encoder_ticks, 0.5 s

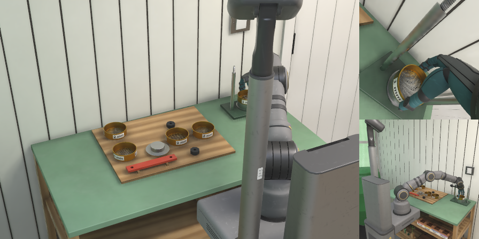R joints 27 57 -6 54 32 40 -47, 632 -263 62, -1 -2 -100, 100 -3 -1, 79, tips 13 -10 103, 18 81 105, 4 81 105. Torso joints 574. Base. Camera -917 750 1096, 77 -36 -53, -43 -90 -1
2353,2699,1976,2658,2415,2502,1517,79,13,-10,103,18,81,105,4,81,105,574,0,0,2048

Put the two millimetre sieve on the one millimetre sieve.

2347,2644,1964,2635,2402,2571,1559,81,13,-18,99,18,94,101,4,95,102,574,0,0,2048
